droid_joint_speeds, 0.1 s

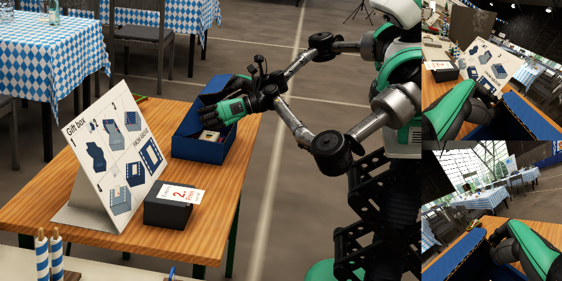R joints 84 35 -95 105 6 -89 168, 628 -107 166, 82 28 -50, 36 -93 7, 0, tips 17 41 124, 20 58 127, 5 54 125, -12 50 120, -27 50 109. L joints 54 35 -61 106 -10 -81 144, 636 123 166, 80 -33 -50, -42 -90 -7, 0, tips 19 -37 124, 28 -52 126, 5 -50 123, -12 -50 120, -27 -49 109. Torso joints 234. Base. Camera 338 1752 811, 15 -90 -40, -98 -19 8

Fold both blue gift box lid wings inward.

[-0.45, 0.00, 0.08, 0.04, -0.65, -0.11, 0.13, 1.00, 0.000, 0.000, 0.000, 0.000, 0.000, 0.000, 0.000, 0.000, 0.000, 0.000, 0.000, 0.000, 0.000, 0.000, 0.000, -0.27, 0.12, -0.14, 0.09, -0.51, 0.13, 0.43, 1.00, 0.000, 0.000, 0.000, -0.005, 0.014, -0.007, 0.000, 0.000, 0.000, 0.000, 0.000, 0.000, 0.000, 0.000, 0.000, 0.005, 0.000, 0.000, 0.00]
